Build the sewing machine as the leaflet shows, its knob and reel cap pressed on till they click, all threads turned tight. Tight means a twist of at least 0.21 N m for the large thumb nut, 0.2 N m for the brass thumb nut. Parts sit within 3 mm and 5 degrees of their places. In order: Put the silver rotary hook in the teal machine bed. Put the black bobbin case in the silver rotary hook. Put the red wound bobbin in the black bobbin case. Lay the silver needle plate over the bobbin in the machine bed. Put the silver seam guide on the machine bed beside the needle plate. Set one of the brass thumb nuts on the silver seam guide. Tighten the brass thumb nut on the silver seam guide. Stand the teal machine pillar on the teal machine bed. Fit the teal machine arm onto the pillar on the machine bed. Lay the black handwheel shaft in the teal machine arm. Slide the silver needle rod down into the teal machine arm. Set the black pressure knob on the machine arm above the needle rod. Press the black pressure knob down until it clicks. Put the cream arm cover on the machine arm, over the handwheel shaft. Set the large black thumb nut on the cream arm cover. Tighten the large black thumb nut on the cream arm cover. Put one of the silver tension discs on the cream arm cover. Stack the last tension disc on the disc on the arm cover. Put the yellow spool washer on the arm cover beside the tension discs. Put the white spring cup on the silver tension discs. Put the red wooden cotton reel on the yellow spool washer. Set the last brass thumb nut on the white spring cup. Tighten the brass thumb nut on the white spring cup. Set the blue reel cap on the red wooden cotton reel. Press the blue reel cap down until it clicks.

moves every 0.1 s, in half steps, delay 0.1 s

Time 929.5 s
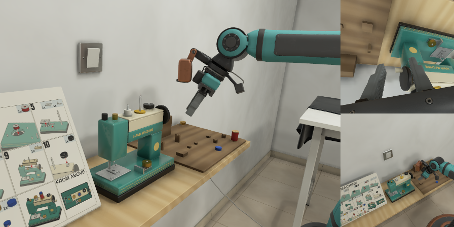C515 R521558462455589503493500400041

R601550597501488474500
R603548597501488474500
R603548597502488474500
R604548597502486472500
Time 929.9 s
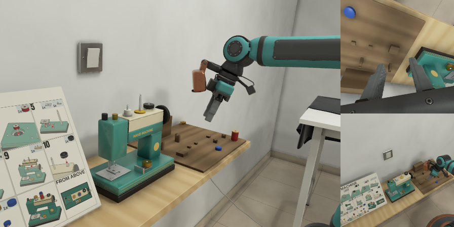C515 R537566478468595500501500400041

R604548598503486472500
R602546601503486472500
R597546605504486472500
R591544610504488474500
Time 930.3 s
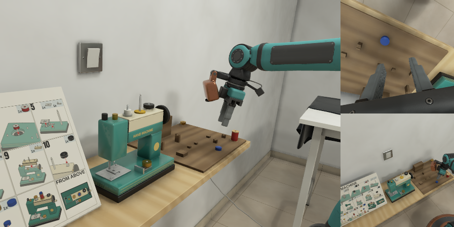C515 R556575495483599498510500400041

R584544616505488474500
R572540616505490478500
R557534613504492482500
R540526595
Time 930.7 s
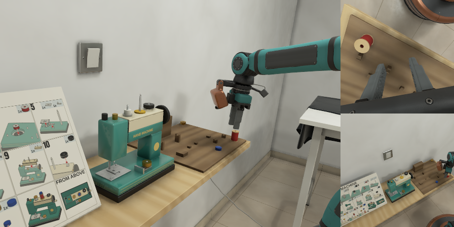C515 R567582511494600499516500401041

R526518573503498492500
R515510543
R508504522
hold
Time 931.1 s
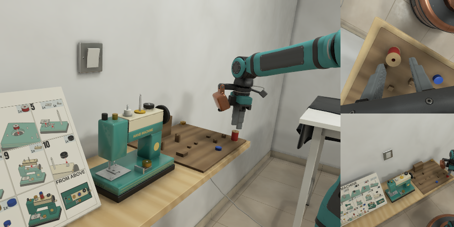C515 R573585524499600500517500402041

hold
R500498500
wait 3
R498498498
hold
